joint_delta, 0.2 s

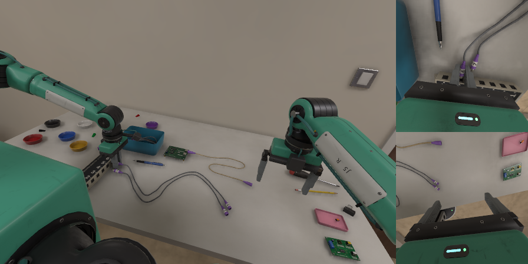R joints 105 82 -88 113 -81 105 -148, 461 -469 988, 0 0 -100, 0 -100 0, 110. L joints 105 33 -115 115 93 -70 -6, 500 115 819, 1 0 -100, -100 -8 -1, 12. Torso joints 518. Base. Camera 15 -333 1346, 84 22 -50, 31 -95 10

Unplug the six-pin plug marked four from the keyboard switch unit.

R500500500500500500501500 L494481506496499501517488 B500500500
